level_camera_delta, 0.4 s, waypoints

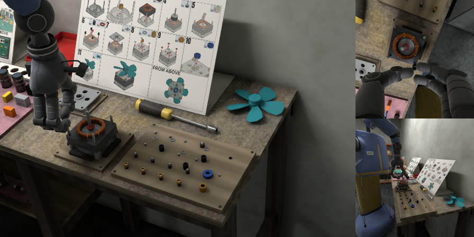R -311 689 892, 0 100 -1, -23 -1 -97, 2, tips 0 -14 159, 15 12 161, -15 8 159. Camera 766, -5 62 79, 100 7 0

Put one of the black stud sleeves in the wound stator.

R500510500500500500498t500503498i500496498m500500500
